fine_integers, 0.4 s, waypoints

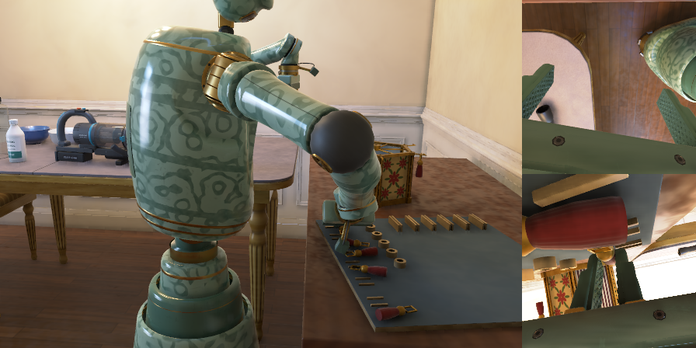R 355 -140 33, 18 81 -55, -98 22 0, 15. L 341 392 241, 1 0 -100, -50 -87 0, 110. Base. Camera -28 -1171 435, 17 95 -25, 98 -17 1
35508,-14035,3282,-14157,17679,7637,1476,34125,39219,24092,30326,-8098,133,11000,0,0,0

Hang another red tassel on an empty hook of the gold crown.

35965,-12877,9715,-17521,15434,8557,1176,34126,39235,24095,30327,-8099,137,11000,-1,15,1
